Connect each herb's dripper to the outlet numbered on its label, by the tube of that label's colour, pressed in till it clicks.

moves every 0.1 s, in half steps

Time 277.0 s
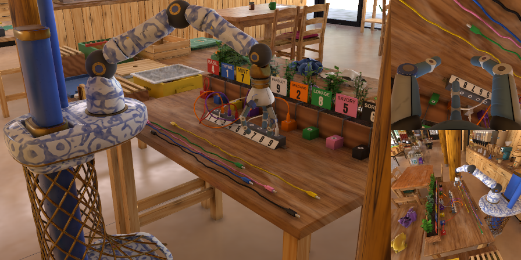C522 R551641591502600498442503581065t500459647i536520647m465520647e487550635

B500495500
B499488500
B498479500
B498470500
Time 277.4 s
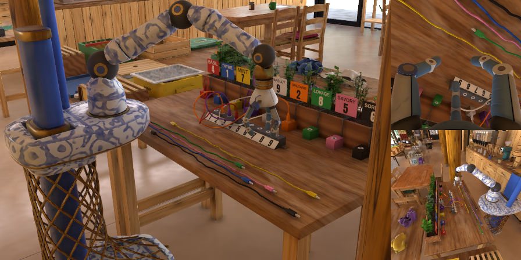C522 R554641586502600497442503581065t500459647i536520647m465520647e489550631

B498463500
B498458500
B497454500
R500500500 B497451500
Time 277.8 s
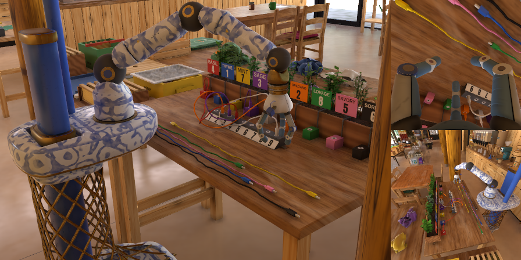C522 R564641570502600497442503581065t500459647i536520647m465520647e498550617

B496451500
B497452500
B497455501
B497459501
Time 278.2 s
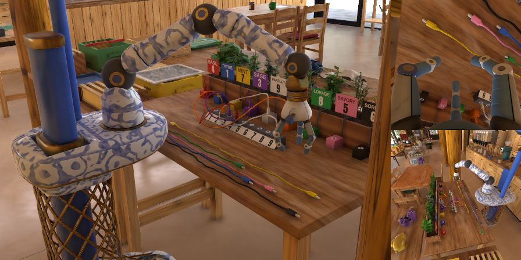C522 R575641553502600497442503581065t500459647i536520647m465520647e509550599

B497465500
B498473500
B499481500
B500489500
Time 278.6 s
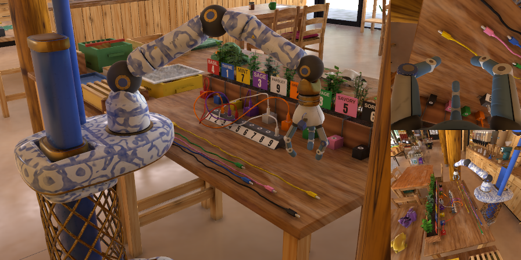C522 R580641544502600498442503581065t500459647i536520647m465520647e515550589

hold
hold
hold
hold
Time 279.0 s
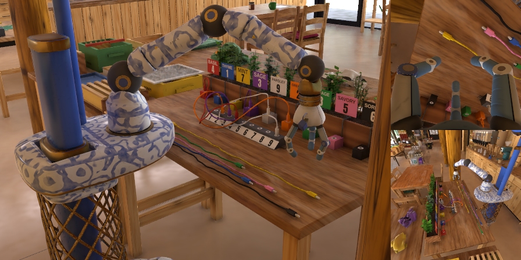C522 R580641544502600497442503581065t500459647i536520647m465520647e516550588

hold
R504518489500494500500
R509536477500488500500
R515552466500484500500e514534459
